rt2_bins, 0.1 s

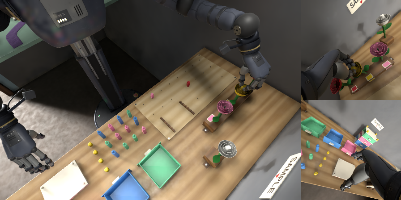R 430 -310 214, 0 0 -100, 100 0 0, 96, tips 15 -12 123, 21 106 124, 4 106 125, -13 107 122, -28 104 102. L 630 433 203, 0 0 -100, -100 0 0, 7, tips 15 -35 125, 24 -57 125, 7 -57 125, -10 -41 59, -22 -41 54. Base. Camera 772 -32 742, -48 21 -85, 54 84 -10

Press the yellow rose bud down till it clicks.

0 128 128 128 128 128 128 0 128 128 128 128 128 128 128 128 128 128 128 128 128 128 128 128 128 128 128 128 128 233 128 131 128 128 126 128 128 126 128 128 128 128 128 128 128 128 128 128
